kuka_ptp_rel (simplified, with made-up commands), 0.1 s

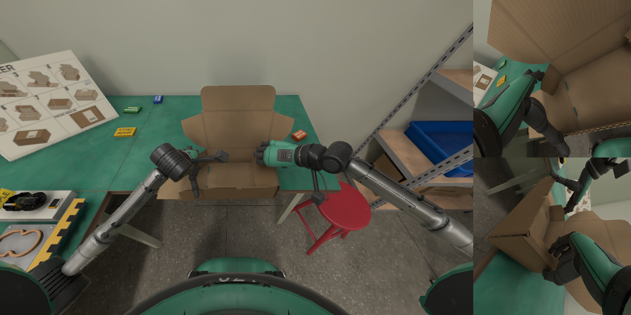R joints 19 54 -33 125 57 -43 -53, 453 -109 875, 59 5 -80, 5 99 9, 38, tips 15 20 124, 21 73 126, 4 73 125, -12 68 122, -27 70 109. L joints 15 29 -33 131 4 -99 52, 403 134 856, -6 0 -100, -98 -20 6, 96, tips 14 36 107, 22 -127 110, 4 -130 108, -12 -131 105, -31 -125 83. Torso joints 263. Base. Head 0 46. Camera 124 1 1309, 62 0 -79, 0 -100 0

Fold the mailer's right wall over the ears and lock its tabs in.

R: GRIP(37.5)
L: PTP_REL {A1 -0.11, A2 0.00, A3 0.22, A4 0.08, A5 0.37, A6 -0.10, A7 -0.07}
